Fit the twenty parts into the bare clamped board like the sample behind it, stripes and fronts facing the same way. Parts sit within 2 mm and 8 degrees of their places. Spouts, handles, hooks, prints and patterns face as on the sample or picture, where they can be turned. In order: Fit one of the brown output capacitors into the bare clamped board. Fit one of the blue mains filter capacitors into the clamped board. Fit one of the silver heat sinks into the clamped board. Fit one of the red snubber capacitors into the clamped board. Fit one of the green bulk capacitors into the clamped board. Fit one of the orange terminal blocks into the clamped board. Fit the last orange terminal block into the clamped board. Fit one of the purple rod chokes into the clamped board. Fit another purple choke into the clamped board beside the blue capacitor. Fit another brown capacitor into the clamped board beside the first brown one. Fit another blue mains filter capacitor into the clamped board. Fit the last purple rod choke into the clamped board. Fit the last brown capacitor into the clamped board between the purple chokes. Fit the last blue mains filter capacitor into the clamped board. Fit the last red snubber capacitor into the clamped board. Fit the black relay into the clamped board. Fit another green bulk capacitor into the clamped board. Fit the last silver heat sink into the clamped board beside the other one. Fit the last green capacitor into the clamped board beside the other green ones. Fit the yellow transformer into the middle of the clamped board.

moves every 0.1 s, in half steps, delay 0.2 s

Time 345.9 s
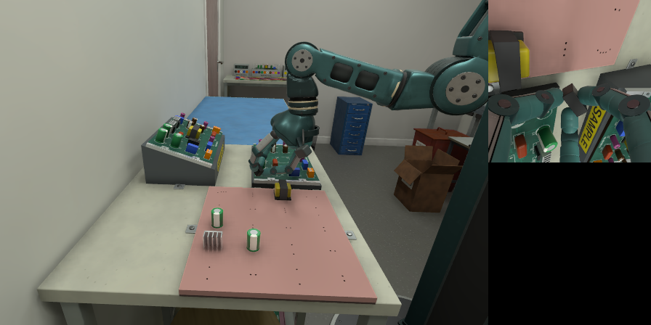C524 R511567397448584517427446543015t500484651i516509652m488507652e590516374

R521500523464568489500i492493496m504500499
R519498524466568485500i492493496m504500499
R520498526467566478500i492493496m504500499
R520500526468566474500i492493495m504501498
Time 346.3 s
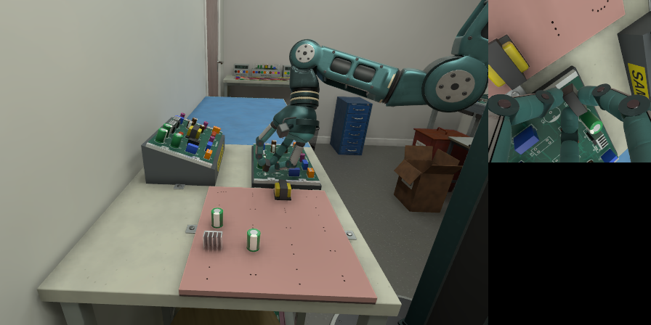C524 R516567402462591517460468586015t500484651i516509652m488507652e590515378

R519500524474566471500i492493495m504501498
R521498523478568471500i492493495m504501498
R521498523483572478500i492493496m504501499
R524500525488574486500i492493496m504501499
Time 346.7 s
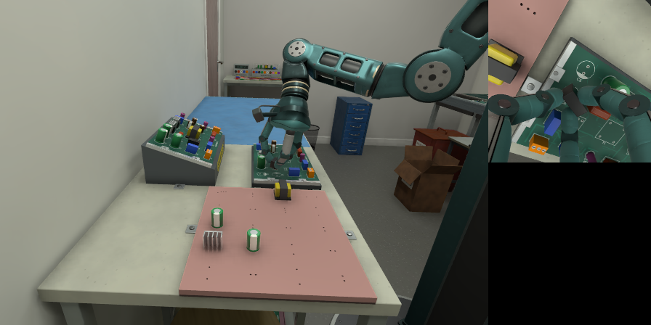C524 R522567408491599507511494599015t500484651i516509652m488507652e585512386

R526500525493574493500i492493496m504501499
R525500523498572498500i492493496m504501499
R523502519500566502500i492493496m504501499
R519506518502558502500i492493496m504501499
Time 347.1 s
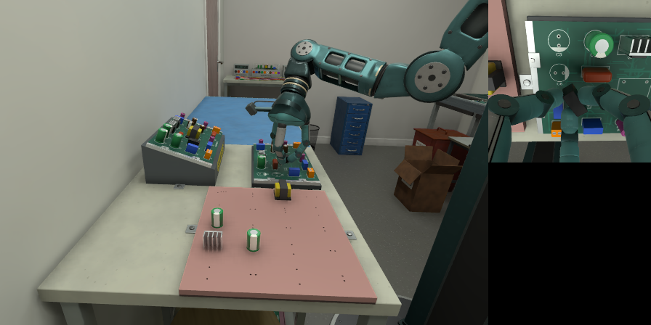C524 R527567413500600502557498582015t500484651i516509652m488507652e588513387

R516510514502546502500i492493496m504501499
R512512511500534502500i492493496m504501499
R507516507500518500500i492493496m504501499
R502520502502506500500i492493496m504501499
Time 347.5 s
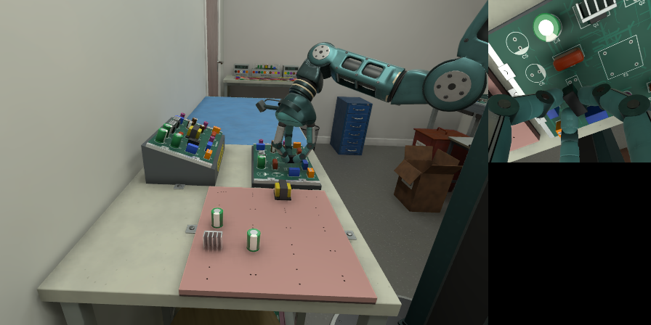C524 R531568417500600503586499550015t500484651i516509652m488507652e597516382

R500512500502502500500i492493496m504501499
Ri492493495m504501498
Ri492493495m504501498
Rt501503499i492493495m504501498
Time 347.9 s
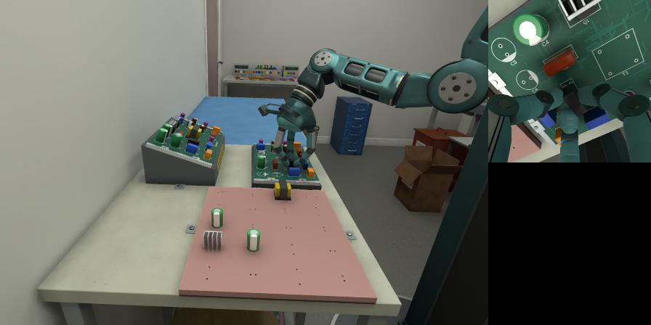C524 R531571417500600503588498547015t500484651i516509653m488507652e597517381

Ri492493496m504501499
R498500498502504498500i492493496m504501499
R495502497506508497500i492493496m504501500
R496506499i492493496m504501499
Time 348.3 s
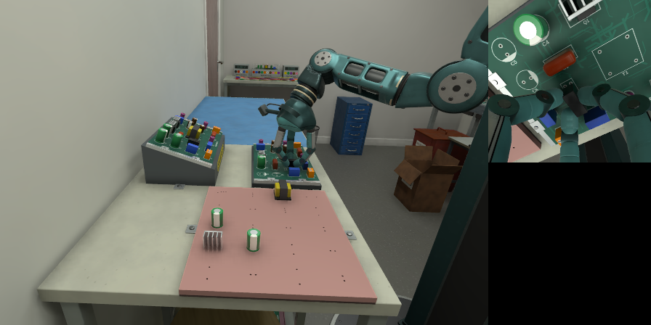C524 R531571417500600503588498547015t500484652i516509652m488507652e597517381

R500508500i492493496m504501499
R500510500i492493496m504501499
R500510500i492493496m504501499
Ri492493496m504501499
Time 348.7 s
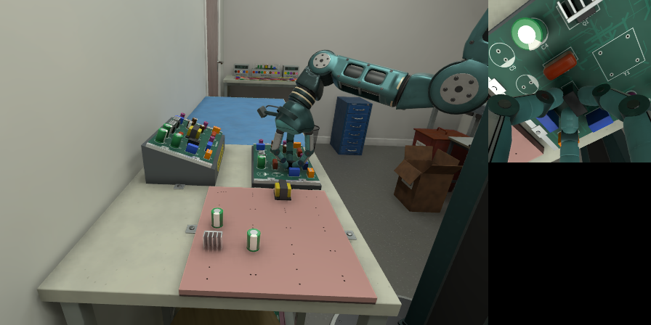C524 R530572417502600506590496544015t500484652i516509652m488507652e597517381

Ri492493496m504501499
Ri492493496m504501499
Ri492493496m504501499
Rt500502499i494495497m503501499
Rt500501500i498499499m501500500
Rt500499500i501500500m499500500
Rt500498500i501501500m499501500
Rt500497500i501501500m498501500
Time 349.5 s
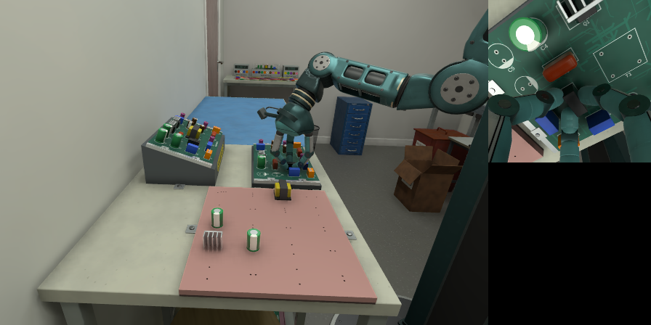C524 R530573417501600506590496544017t500484652i517510653m487507652e597517381

Rt500497500i502501500m497502500
Rt500495500i504502499m493504500
Ri503501499
Rt500497501i501501500
hold
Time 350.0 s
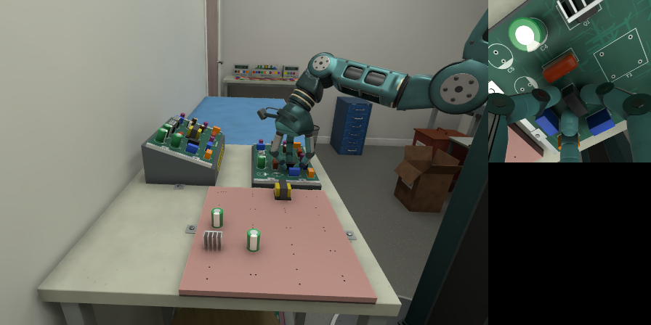C524 R530573417502600506590496544025t500479652i520511652m483510652e597517381

hold
R500498500
hold
hold
R500496500
